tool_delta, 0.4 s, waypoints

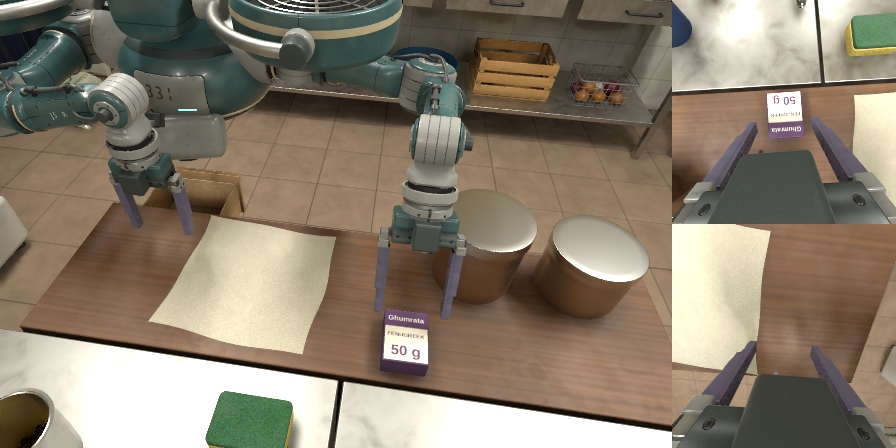R -279 532 528, 0 100 0, -99 0 15, 80. L 118 508 354, -5 91 -42, -99 0 11, 80. Camera 1432, 2 70 71, 100 -3 0

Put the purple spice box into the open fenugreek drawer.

R500500500 L500501564499500502500
